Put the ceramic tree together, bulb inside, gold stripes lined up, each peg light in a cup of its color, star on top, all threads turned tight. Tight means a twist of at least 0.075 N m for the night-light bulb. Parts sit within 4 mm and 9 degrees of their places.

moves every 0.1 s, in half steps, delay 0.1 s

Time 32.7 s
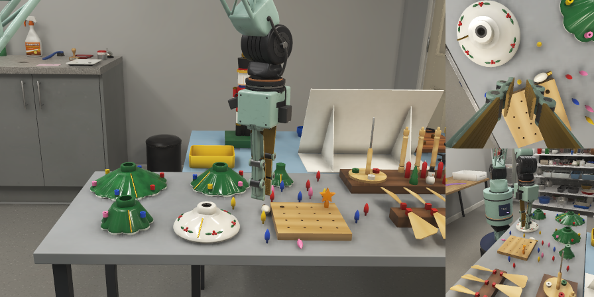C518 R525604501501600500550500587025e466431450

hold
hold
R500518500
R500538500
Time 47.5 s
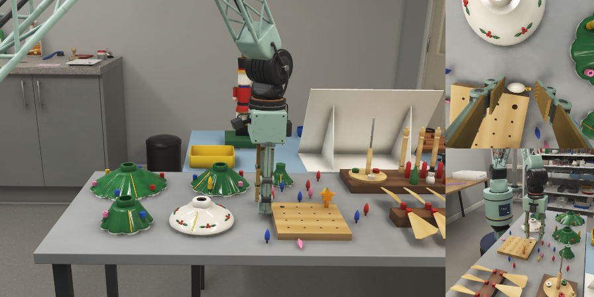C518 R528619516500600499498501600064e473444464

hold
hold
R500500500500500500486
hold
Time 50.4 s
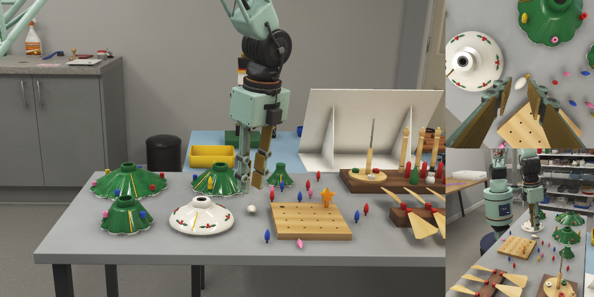C518 R520605514493599510582500557036e467433454

R501490496507558503500
R503492497507550503500
R503490497506542500500
R503494499504532500500
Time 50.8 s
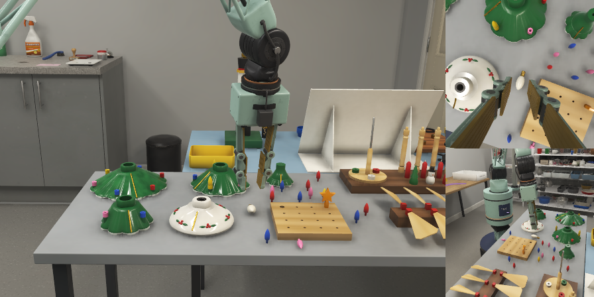C518 R520603513497598517598500517036e465430450

R501496498502522501500
R501498498502512501500
hold
hold
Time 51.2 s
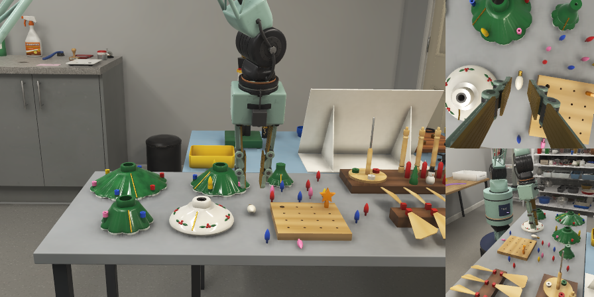C518 R521602513500598520600500502036e464428448

R500500500500500500500
R500500500
R500504500
R502524501
R502546501
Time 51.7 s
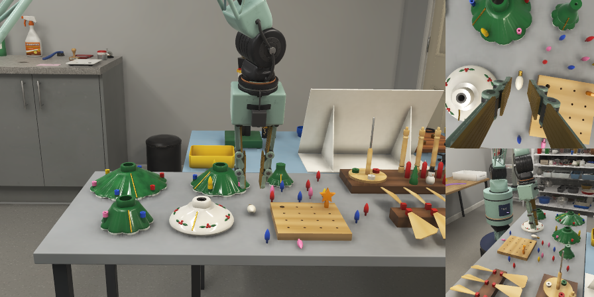C518 R521603513500598520600500502036e464428448

R500566500
R498572499
R500560500
R500540500
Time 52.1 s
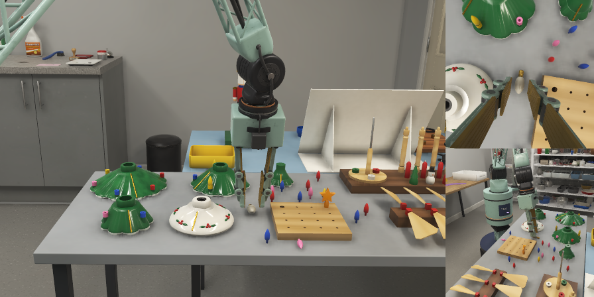C518 R521617513499598519600500503036e470435453

R500516500
R500506500
hold
R500500500500500500479
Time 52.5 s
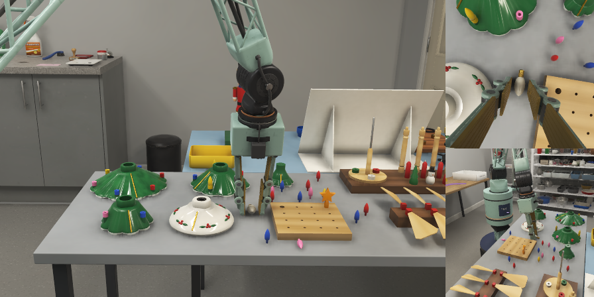C518 R521621513500598520600500503036e473438455

hold
hold
hold
hold
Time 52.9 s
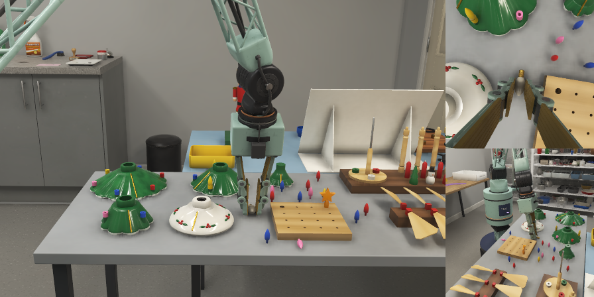C518 R521621513499598520600500503021e473438455

hold
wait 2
R498478499498500499500
R496454499496500499500
R488434497487498499500
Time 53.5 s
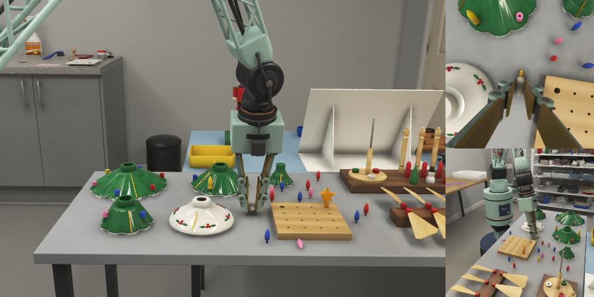C518 R521618513500598519600500503020e472437455

R482430497478496500500
R474436494468494500500
R467454491457492500500
R462474491448492496500
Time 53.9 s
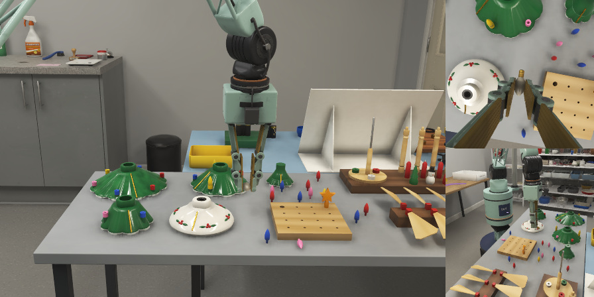C518 R516603512500600503600500506020e462430454

R461486491444490495500
R459492490443490492500
R459496490443490492500
R459494490444490490500
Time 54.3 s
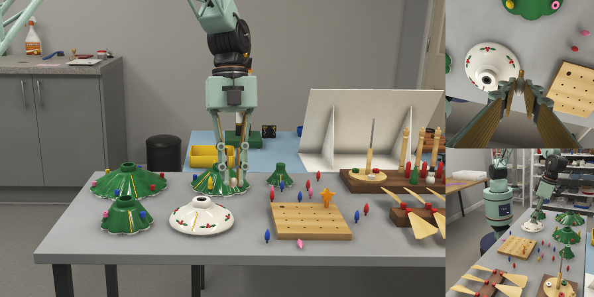C518 R507600510505594466599500513020e454435469

R459496490444490490500
R457494489444490490500
R459494490444490489500
R460494493447492487500
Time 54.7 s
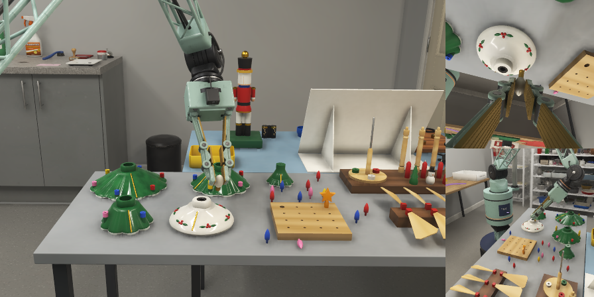C518 R498598507514574434598500521020e447448489

R464496494451492489500
R469496492457492489500
R474496494465494490500
R480498496473496493500
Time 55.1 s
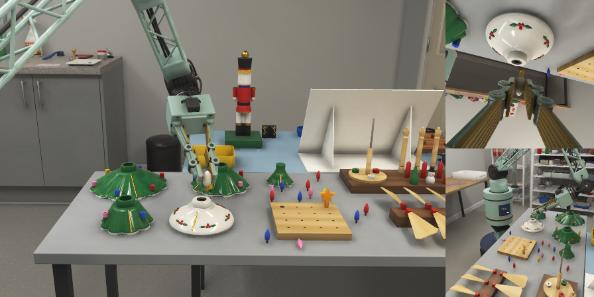C518 R491597506524549416596499527020e441464505

R486500497483498495500
R493502497490500498500
hold
R500500500498500499500
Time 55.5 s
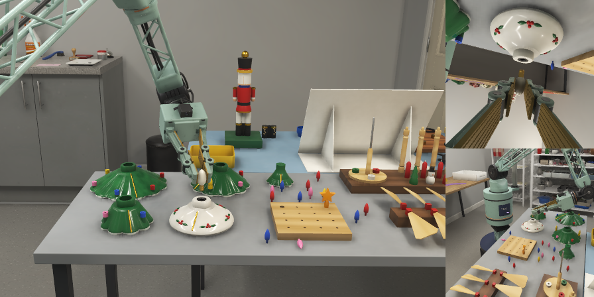C518 R488596505526538412596500529020e438471511

hold
hold
R500516500
R500530500
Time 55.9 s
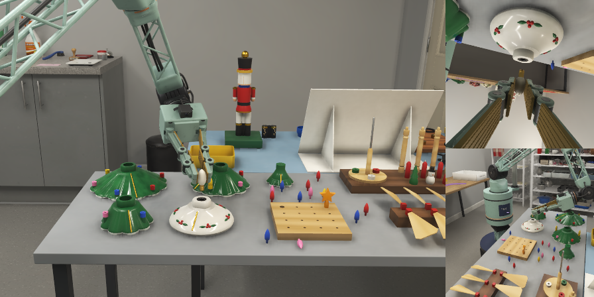C518 R488597505527538411596500529020e438472512

R500530500
R498522499
R500518500
R500512500
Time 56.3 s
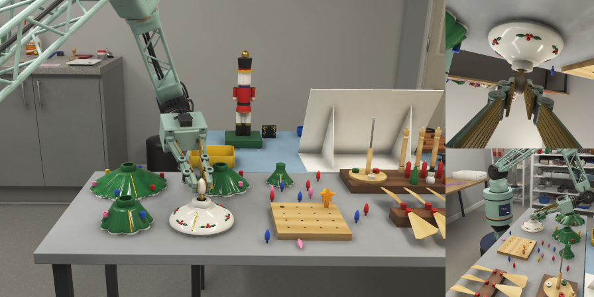C518 R488603505527537411596500529020e439476514

R500506500502500501500
hold
hold
R500500500500500500515
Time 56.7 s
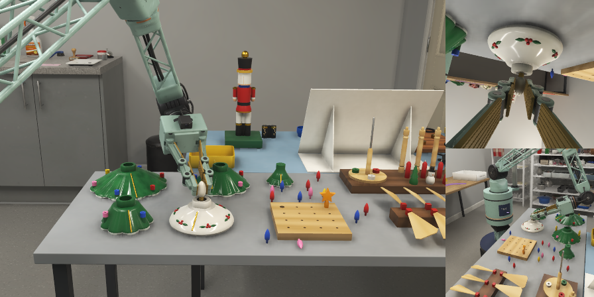C518 R488604505527538411596500529020e439477514

hold
hold
hold
hold
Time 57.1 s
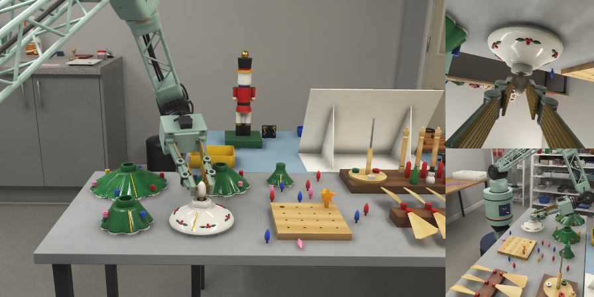C518 R488604505527538411596500529036e439477514

hold
R500498500504496501504
R499498497511488504500
R497494497520478508500
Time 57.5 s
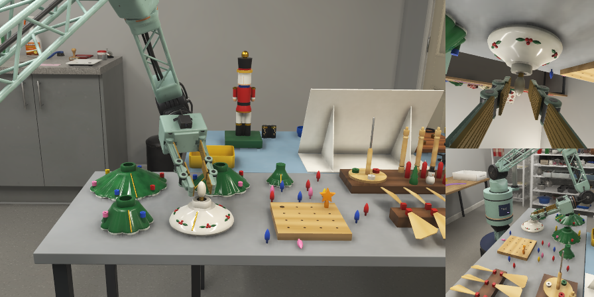C518 R488604505528540413595500531040e439476514

R497494497530470512500
R498490495536464517500
R498490495537462521500
R497490497535460525500
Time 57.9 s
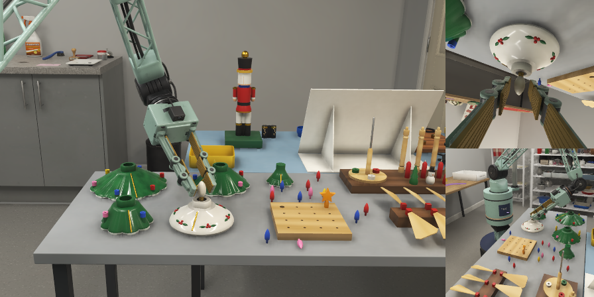C518 R488603504543559432585500553040e431457504

R499492497534460529500
R500492496533462530500
R501492496532462534500
R504494495527462535500
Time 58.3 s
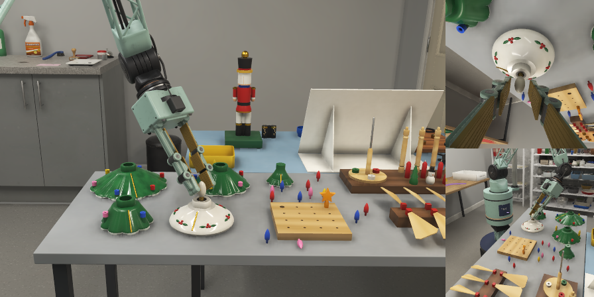C518 R487601503545581461565501576040e426434483

R504494495523464533500
R503498497519468533500
R504498495516474530500
R505502498513478527500
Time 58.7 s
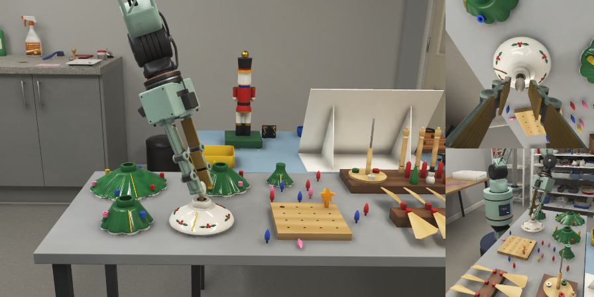C518 R488600502532594485541501591040e430421463

R505502498509478525500
R505502498508478523500
R505502498506478522500
R503502499504478521500
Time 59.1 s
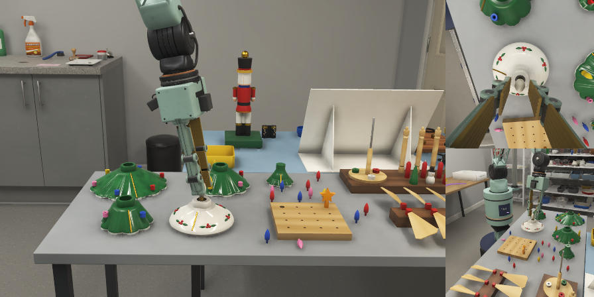C518 R489601502517598495525500597040e436418454

R503504499504478523494
R502504501503468520500
R503504499502454516500
R502504501500450511500
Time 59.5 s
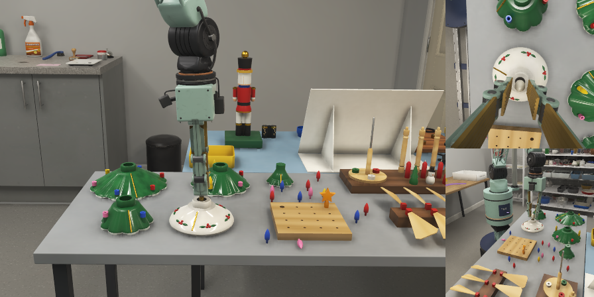C518 R489601502503600499501501600034e443419451

R500504500500454504500
R500504500500460500500
R501500498500468500500
R500502500500478500500
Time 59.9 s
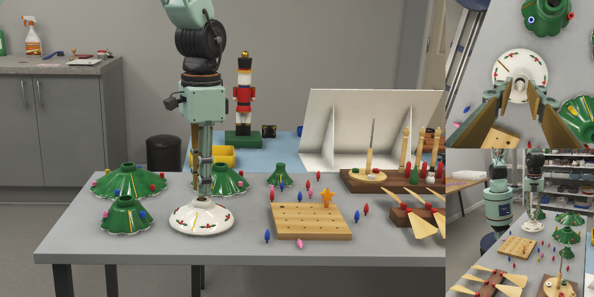C518 R489602502501600500468500595034e445420451

R500502500500486500500
R498500499500492500500
hold
hold
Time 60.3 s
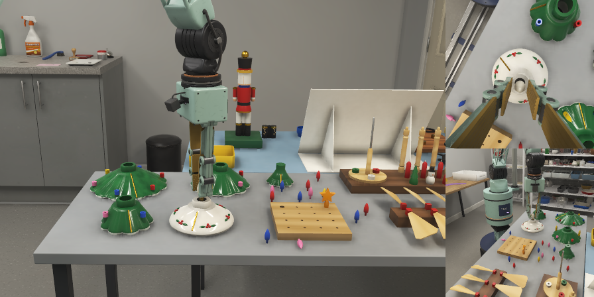C518 R489602501500600500459500591034e446420451

hold
hold
R500500500500500500483
hold
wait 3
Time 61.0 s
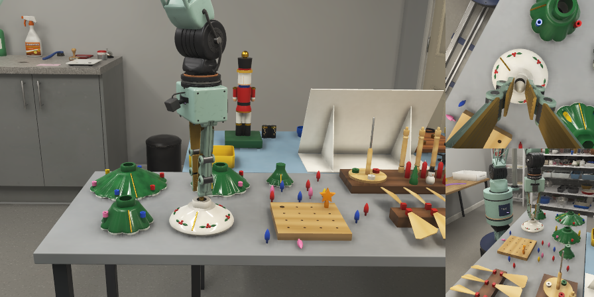C518 R489602502500600500459500591021e446420451

hold
R500500500500506500500
R500500500500534500500
R500500500500562500500
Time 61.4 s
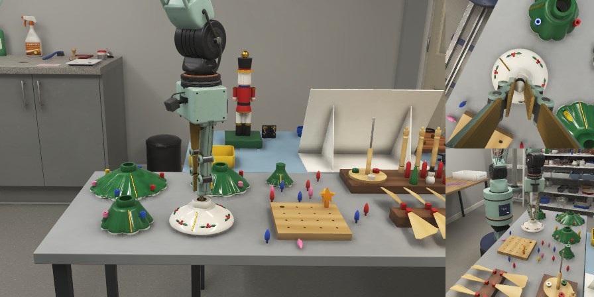C518 R489602502501600500464500593021e445420451

R500500500500572500500
R500500500500574500500
R500500500500574500500
R500500500500574500500
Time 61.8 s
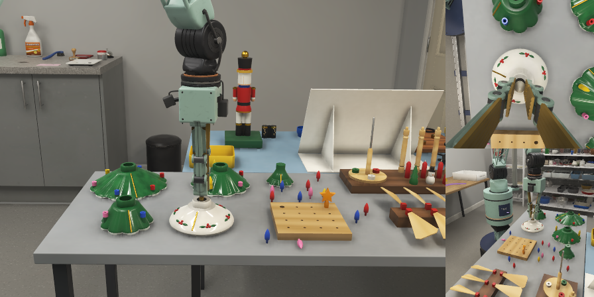C518 R489602502500600500520500598021e446420451

R500500500500574500500
R500500500500574500500
R500500500500574500500
R500500500501576498500
